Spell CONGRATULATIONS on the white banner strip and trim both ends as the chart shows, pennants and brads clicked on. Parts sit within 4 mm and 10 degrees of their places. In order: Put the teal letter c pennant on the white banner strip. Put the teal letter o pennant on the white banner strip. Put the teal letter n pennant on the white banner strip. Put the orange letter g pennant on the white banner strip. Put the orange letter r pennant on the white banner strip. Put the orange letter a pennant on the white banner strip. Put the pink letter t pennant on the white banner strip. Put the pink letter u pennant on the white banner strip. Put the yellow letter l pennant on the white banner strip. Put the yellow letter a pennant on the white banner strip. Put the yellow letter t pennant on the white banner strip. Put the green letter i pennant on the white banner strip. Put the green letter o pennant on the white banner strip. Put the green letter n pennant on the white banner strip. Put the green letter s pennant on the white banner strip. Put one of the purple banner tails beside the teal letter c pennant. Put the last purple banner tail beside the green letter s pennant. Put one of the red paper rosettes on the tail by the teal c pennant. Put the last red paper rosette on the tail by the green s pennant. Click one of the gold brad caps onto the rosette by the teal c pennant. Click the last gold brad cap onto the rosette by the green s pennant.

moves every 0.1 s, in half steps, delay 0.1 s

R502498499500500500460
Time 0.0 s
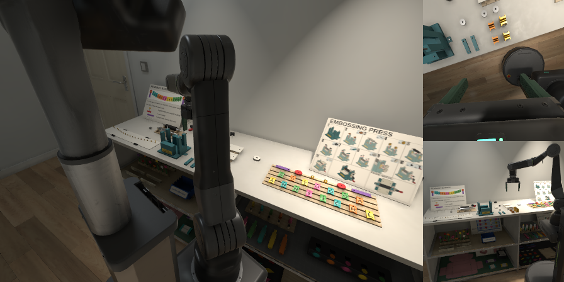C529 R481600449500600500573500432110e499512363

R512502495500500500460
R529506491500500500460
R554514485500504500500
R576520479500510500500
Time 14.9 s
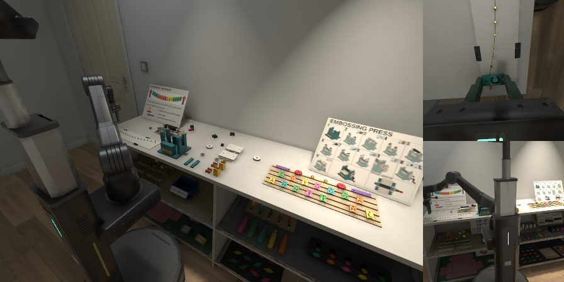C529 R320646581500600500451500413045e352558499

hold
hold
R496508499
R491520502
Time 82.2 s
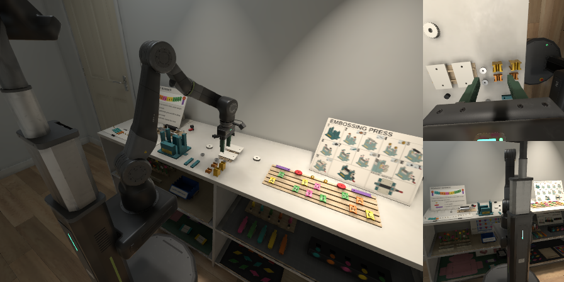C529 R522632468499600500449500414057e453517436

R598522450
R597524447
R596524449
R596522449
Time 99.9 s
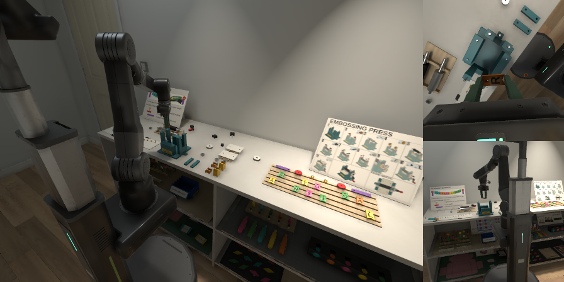C529 R433618510501600500509499400045e420512432

R402510555501530502500
R405514553501530502500
R407520552499528502500
R407526552499526502500
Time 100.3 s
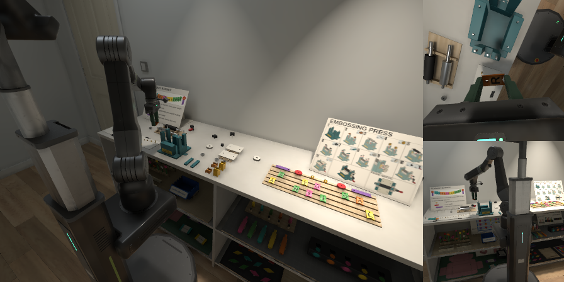C529 R412620522501600500486500401045e414514442

R407530552502526501500
R407534552502524501500
R410540550501522502500
R412542549501520502500
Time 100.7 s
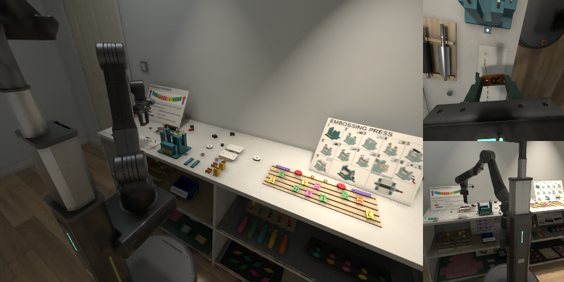C529 R392627533501600500467500405045e404521455

R413542547502518501500
R413544547502516501500
R413544547499514502500
R413542547499512502500
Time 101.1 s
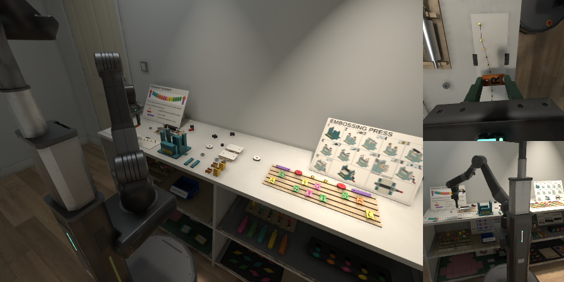C529 R372636544501600500455500411045e392530467

R413542547502506501500
R415542547
R417542546
R423538541
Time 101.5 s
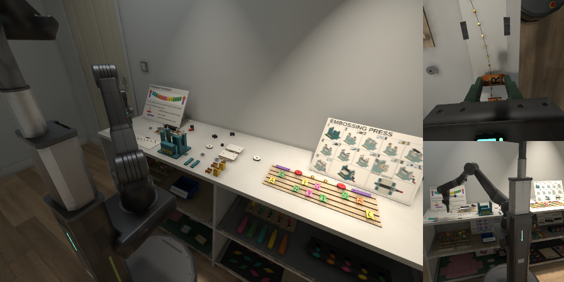C529 R353646555501600500450500414045e380544478

R442530532
R461520521
R481508509
hold
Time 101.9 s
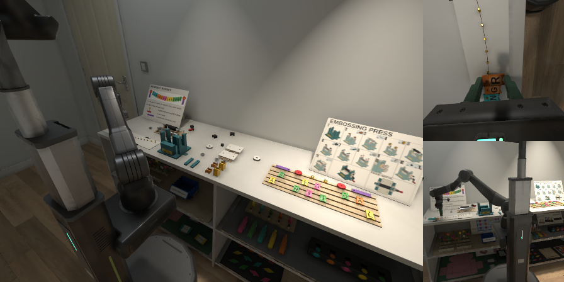C529 R340653562501600500450500413045e372556484

hold
hold
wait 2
R503498497
R505498497
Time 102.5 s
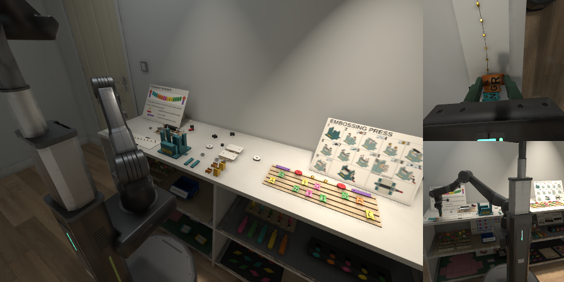C529 R339653562500600500450500413045e371556484

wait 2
R501498498
hold
R496500501
R488506507
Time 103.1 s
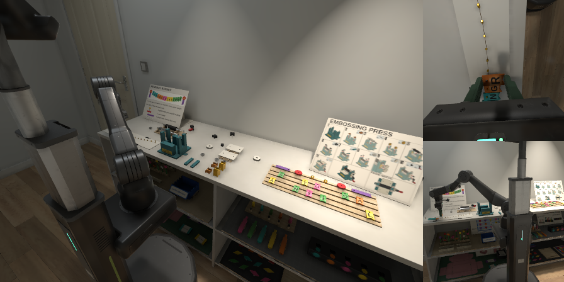C529 R339653562500600500450500413045e372556484

R485514510
R487520509499500502500
R493520504
R498516499
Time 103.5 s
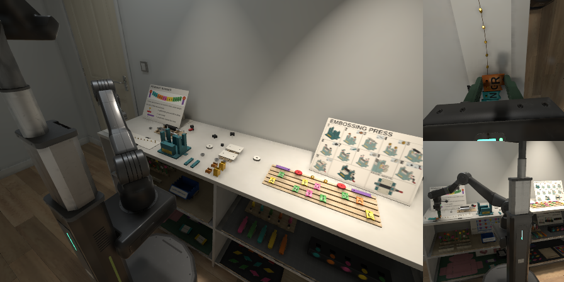C529 R336657565500600499450499413045e370561486

R501516498
R501522498
R501524498
R501522498
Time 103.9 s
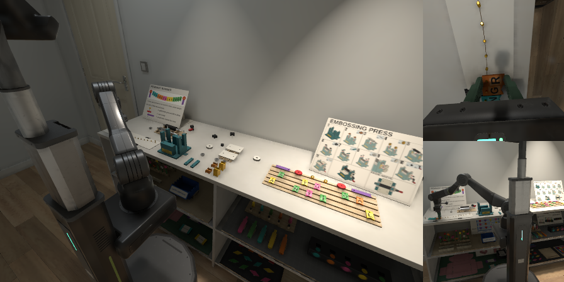C529 R336661565500600500450500413045e369563487

R501516498
R501504498
R501498498
R501494498
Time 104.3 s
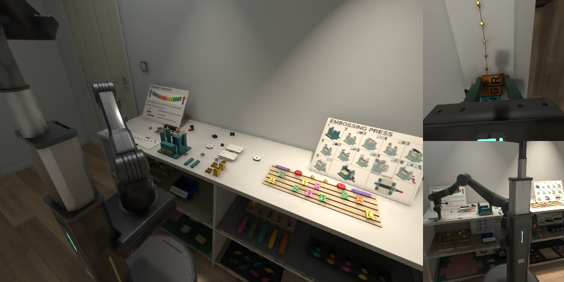C529 R336661565500600500450499413045e369563488

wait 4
R501496498
R501498498500500500512
hold
hold
hold
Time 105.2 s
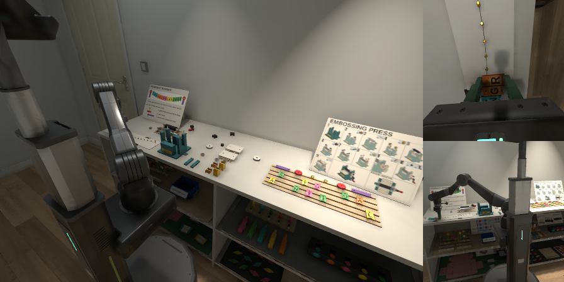C529 R336661565499600499450499413045e369563487

hold
hold
R502496499
R502480499
R505464497
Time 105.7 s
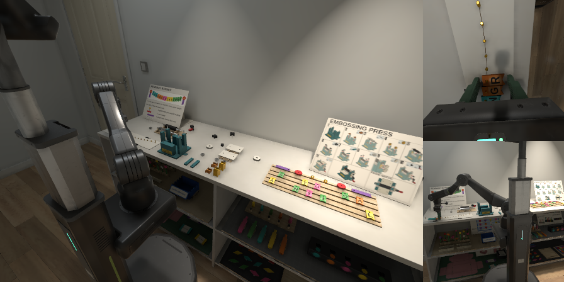C529 R336661565499600499450499413057e369563487

R513458491
R526460486
R547460478
R568460469
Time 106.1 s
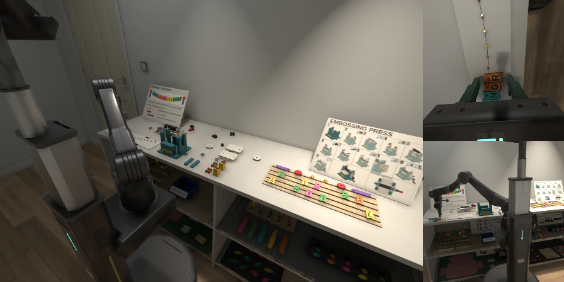C529 R339653563499600500450499413057e372557485

R583458462
R589458460
R594458459501502498500
R594458457
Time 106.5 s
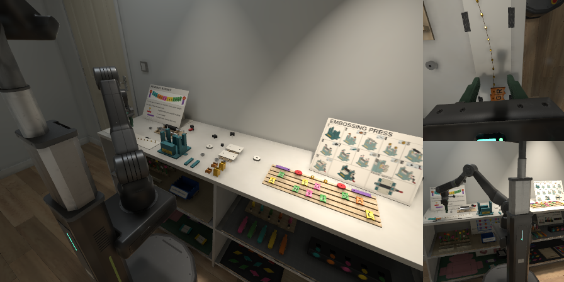C529 R356645556499600500450499413057e382543478

R592458457
R592458457
R592458458
R594458459
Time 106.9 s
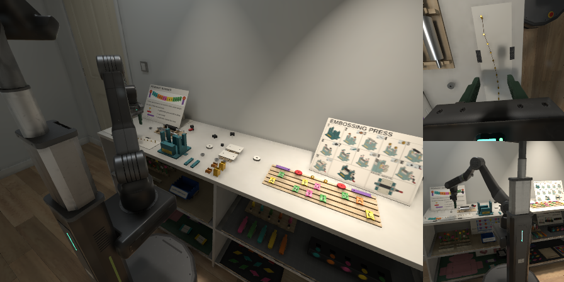C529 R376636547500600500449500414057e394531469

R594458459
R594458457
R594462457
R594466457500502500500
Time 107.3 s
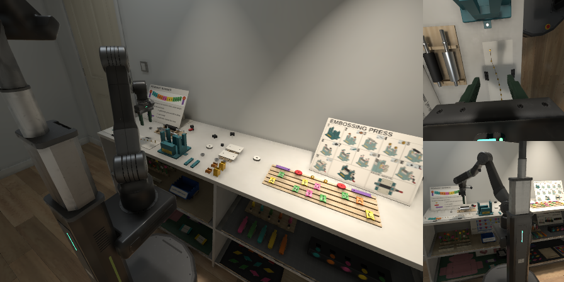C529 R397627538500600500449500414057e406522458

R597472456
R599476456
R599480456
R599484456
